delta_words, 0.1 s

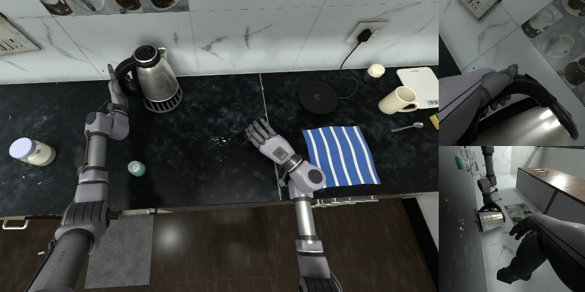R 140 619 287, -26 43 86, -77 -63 8, 75, tips 15 2 124, 25 92 126, 5 92 125, -15 92 122, -37 91 109. L -336 588 524, 63 -7 77, 78 5 -63, 0, tips 64 -95 79, 22 -50 90, 5 -50 96, -11 -47 88, -28 -47 82. Base. Camera 730, 0 93 36, 100 0 0

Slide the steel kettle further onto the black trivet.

R right 0t500500500i500500500r500500500l500501499 L down 4 away 1 tipaway 0t499500500i500505493m500506492r500505492l500501498 B500500500
